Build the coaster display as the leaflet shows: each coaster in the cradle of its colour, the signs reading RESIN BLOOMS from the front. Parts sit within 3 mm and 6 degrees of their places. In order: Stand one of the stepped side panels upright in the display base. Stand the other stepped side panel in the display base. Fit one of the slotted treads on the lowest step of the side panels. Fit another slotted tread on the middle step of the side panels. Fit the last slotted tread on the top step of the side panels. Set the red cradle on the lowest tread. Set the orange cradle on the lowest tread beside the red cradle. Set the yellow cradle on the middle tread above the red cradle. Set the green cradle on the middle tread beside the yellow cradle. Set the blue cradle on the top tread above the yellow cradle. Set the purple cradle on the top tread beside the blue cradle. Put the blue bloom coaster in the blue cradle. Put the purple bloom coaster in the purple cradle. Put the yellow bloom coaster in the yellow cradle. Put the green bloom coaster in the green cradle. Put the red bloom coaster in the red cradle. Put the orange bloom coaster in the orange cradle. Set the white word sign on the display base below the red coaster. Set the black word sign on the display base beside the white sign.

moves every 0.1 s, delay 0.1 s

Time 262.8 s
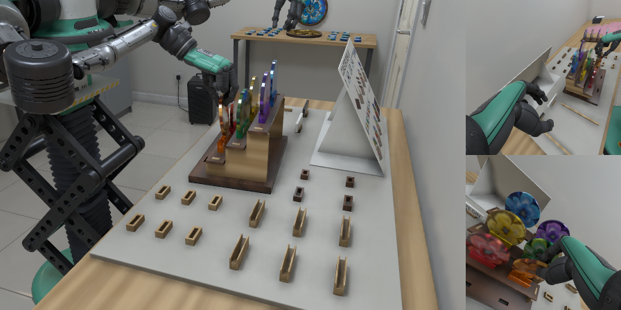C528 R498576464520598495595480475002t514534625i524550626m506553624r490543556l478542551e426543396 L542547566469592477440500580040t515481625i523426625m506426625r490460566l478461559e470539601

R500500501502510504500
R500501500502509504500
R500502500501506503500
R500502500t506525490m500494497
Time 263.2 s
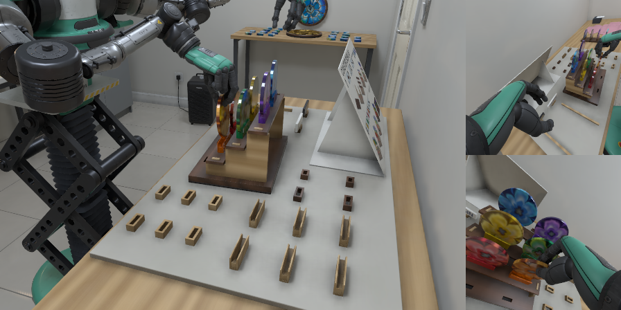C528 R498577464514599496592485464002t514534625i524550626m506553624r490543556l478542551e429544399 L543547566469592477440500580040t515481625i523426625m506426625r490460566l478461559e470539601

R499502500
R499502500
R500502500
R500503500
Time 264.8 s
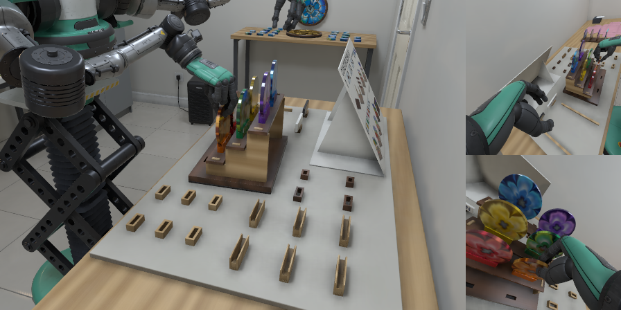C528 R498583464513599495591486462002t515534625i524551626m506553625r490543556l478542551e429546400 L542547566469592477440500580040t515481625i523426625m506426625r490460566l478461559e470539601

hold
R500500500499500497500t505519493i498493497m500495497
R499499501498500493500t502507498i499498499m500498499
R498499501498500490500t500499500i500501500m500501500
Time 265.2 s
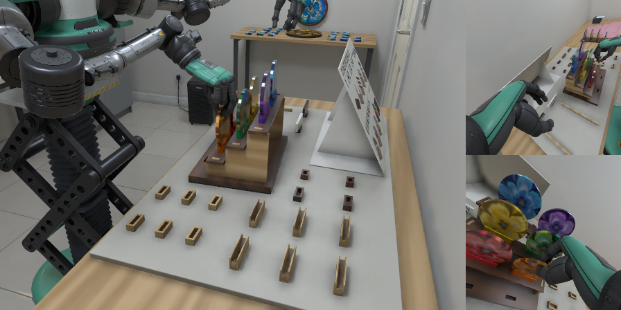C528 R498583464516599494591483462003t515534625i525550626m506553624r490543556l478542551e429546400 L542547566469592477440500580040t515481625i523426625m506426625r490460566l478461559e470539601

R497500501498500489500i500502501
R496500501498500490500t501500499i500504501m500503500
R495498500498500492500t501500499i501507501m500503500
R495486497t501496499i501508500m500506500r500499501l500499501
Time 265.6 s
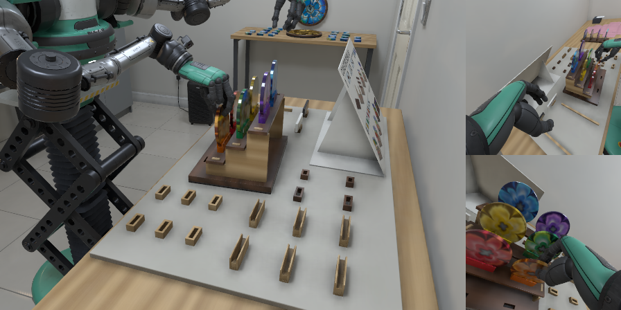C528 R497583464529595491588470463007t514531625i524552626m506555624r490543556l478542551e427548399 L542547566469592477440500580040t515481625i523426625m506426625r490460566l478461559e470539601

R494473492500499499500t501492500i501517500m500511501r500499502l500500503e495487490
R488467480502496501500t500490500i500518499m500513501r500498506l500499504e481480477
R481469467504493503500t500495500i499513499r500499504l501498506
R477476457505490505500t500499500i499505499r500498506
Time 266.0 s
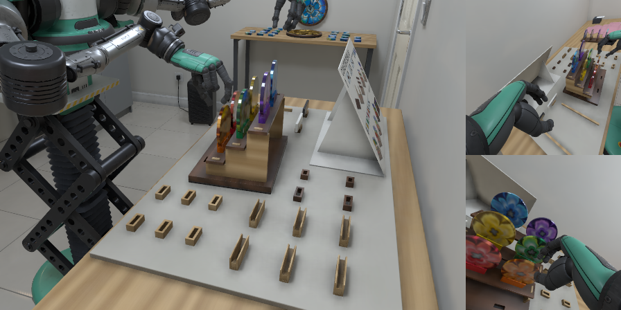C528 R493573459531595493588469465030t515523625i525568626m506567625r490541560l478541554e424544394 L543547566469592477440500580040t515481625i523426625m506426625r490460566l478461559e470539601

R477482452506488506500r500499505l500499502
R481486449506488506500l500500502
R485487448506488506500
R489487446506488506500r500500501
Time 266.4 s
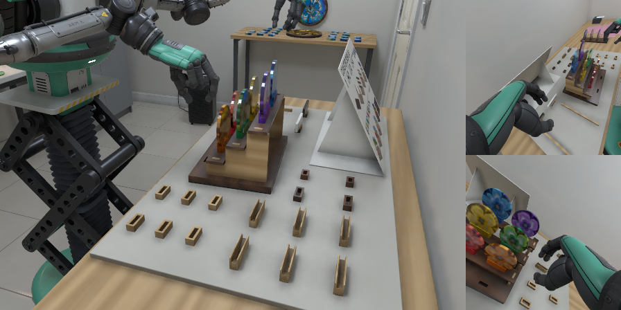C528 R485566442525597504594477477032t515523625i524571625m506570625r490540565l478540558e397535379 L542547566469592477440500580040t515481625i523426625m506426625r490460566l478461559e470539601

R491487445507488506500
R493487445507488506500l501499501
R495487445507488506500
R497487445507488506500
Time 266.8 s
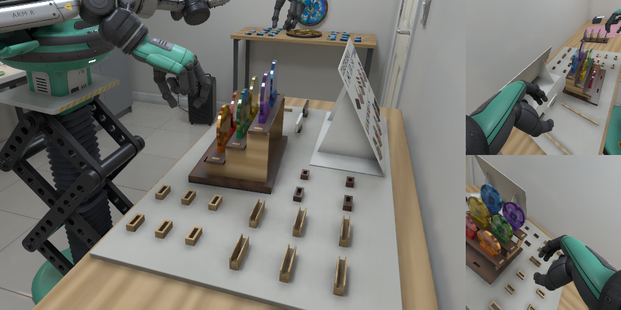C528 R479560418514597518599487493032t515523625i524571625m506570625r490540566l479539559e373527377 L542547566469592477440500580040t515481625i523426625m506426625r490460566l478461559e470539601

R497487445507488506500
R497487446506488505500
R497488446506488505500
R498488446506488506500
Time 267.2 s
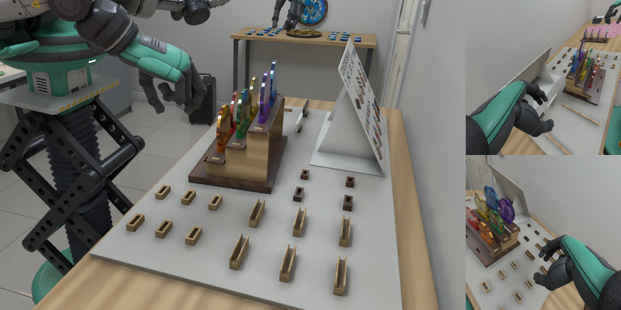C528 R477555396503596529599494509032t515523625i524571625m506570625r490540566l479539560e369525377 L542547566469592477440500580040t515481625i523426625m506426625r490460566l478461559e470539601

R498488446506488506500e529502498
R498487446505489505500
R498487447504491504500
R498489456
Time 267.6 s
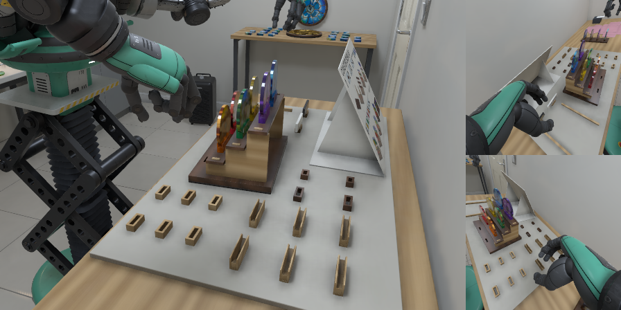C528 R475550374491593536597500524032t515523625i524571625m506570625r490540566l479539560e379526376 L543547566469592477440500580040t515481625i523426625m506426625r490460566l478461559e470539601

R498492466501498501500
R498495480
hold
hold
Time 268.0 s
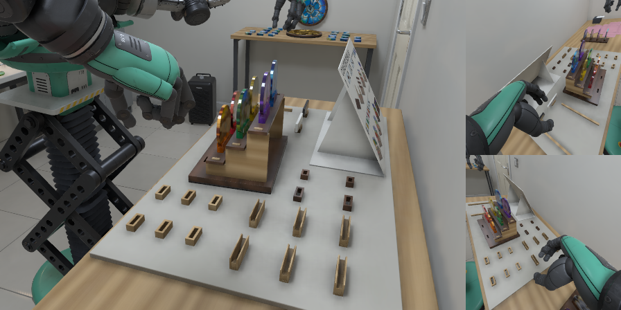C528 R474547362489592538596500528032t515523625i524571625m506570625r490540566l479539560e389526377 L542547566469592477440500580040t515481625i523426625m506426625r490460566l478461559e470539601

hold
hold
hold
R500501500
hold
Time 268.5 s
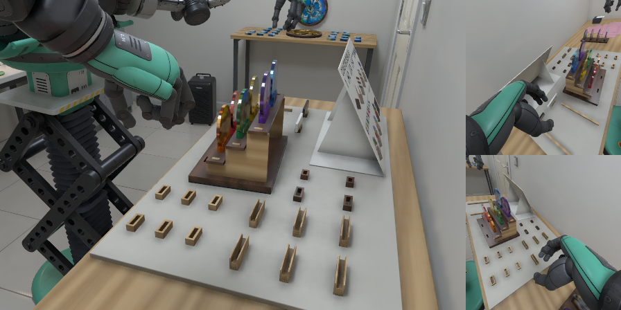C528 R474547362489592538596500528032t515523625i524571625m506570625r490540566l479539560e389526377 L542547566469592477440500580040t515481625i523426625m506426625r490460566l478461559e470539601

hold
hold
B496500500
B483501499
R499499500 B468502498
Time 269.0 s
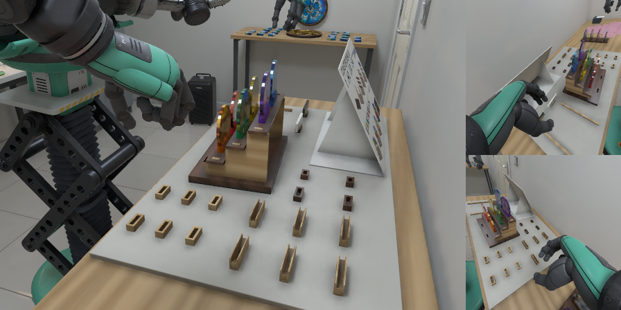C528 R474547362488592538596501528032t515523625i524571625m506570625r490540566l479539560e389526377 L542548566469592477440500580040t515481625i523426625m506426625r490460566l478461559e470539601

B459503498
R491494503499500499500 B461502499
B473501499
hold
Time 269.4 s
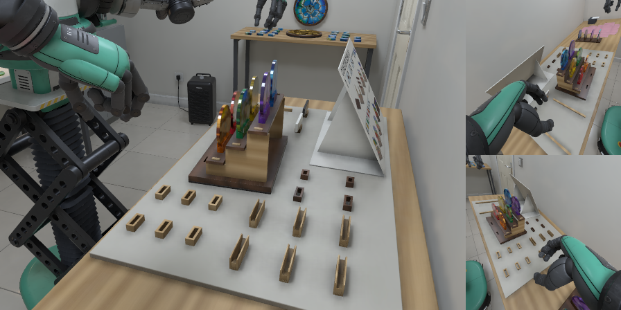C528 R457546369489592537596500527032t515523625i524571625m506570625r490540566l479539560e376526383 L526546573470593477441501580040t515481625i523426625m506426625r490460566l478461559e457539606

hold
hold
hold
hold
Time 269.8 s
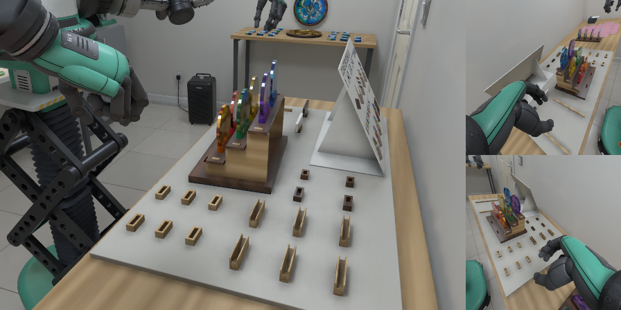C528 R459548367488592538596501527032t515523625i524571625m506570625r490540566l479539560e373526383 L529548571469592478441500581040t515481625i523426625m506426625r490460566l478461559e455539607

hold
hold
hold
hold
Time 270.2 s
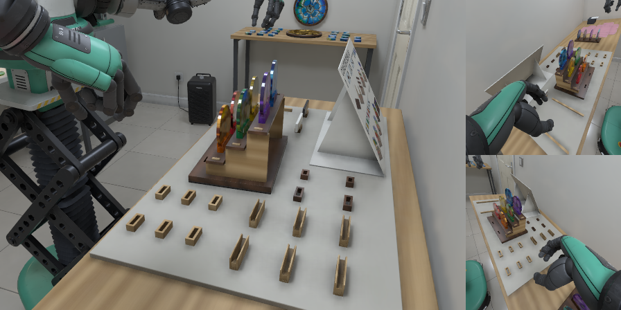C528 R457547368489592537596501527032t515523625i524571625m506570625r490540566l479539560e373526383 L526547572470592477441500581040t515481625i523426625m506426625r490460566l478461559e454539607

hold
Lt500501500i500498500m500498500
Lt500507500i500492500m500493500
Lt500513500i500487500m500487500
